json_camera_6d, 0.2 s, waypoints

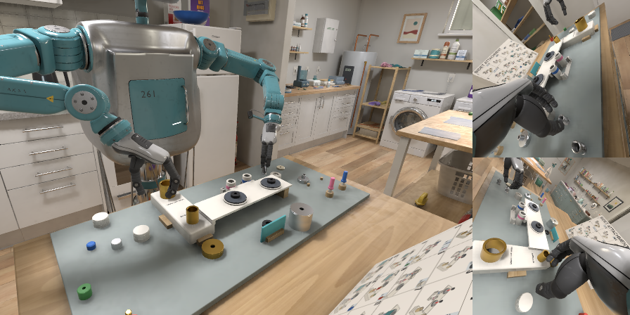R -183 73 585, -3 92 39, 100 3 0, 48, tips 15 15 125, 24 78 126, 6 78 126. L 105 13 935, -6 94 35, 7 -35 94, 29, tips 15 -25 125, 24 -69 126, 6 -69 126. Base. Camera 436, 5 -92 -39
{"right": {"position": [-0.183, 0.073, 0.585], "rotation": [0.014, -0.385, 0.923, 1.000, 0.029, -0.003], "gripper": 0.048, "thumb": [0.015, 0.015, 0.125], "index": [0.024, 0.078, 0.126], "middle": [0.006, 0.078, 0.126]}, "left": {"position": [0.105, 0.013, 0.935], "rotation": [-0.995, -0.081, 0.050, 0.075, -0.345, 0.936], "gripper": 0.029, "thumb": [0.015, -0.025, 0.125], "index": [0.024, -0.069, 0.126], "middle": [0.006, -0.069, 0.126]}, "base": [0.000, 0.000, 0.000]}

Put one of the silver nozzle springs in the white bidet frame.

{"right": {"position": [-0.210, 0.083, 0.572], "rotation": [0.008, -0.390, 0.921, 0.999, 0.032, 0.005], "gripper": 0.049, "thumb": [0.015, 0.015, 0.125], "index": [0.024, 0.079, 0.126], "middle": [0.006, 0.078, 0.126]}, "left": {"position": [0.105, 0.013, 0.935], "rotation": [-0.995, -0.081, 0.050, 0.075, -0.346, 0.935], "gripper": 0.029, "thumb": [0.015, -0.025, 0.125], "index": [0.024, -0.068, 0.125], "middle": [0.006, -0.068, 0.125]}, "base": [0.000, 0.000, 0.000]}
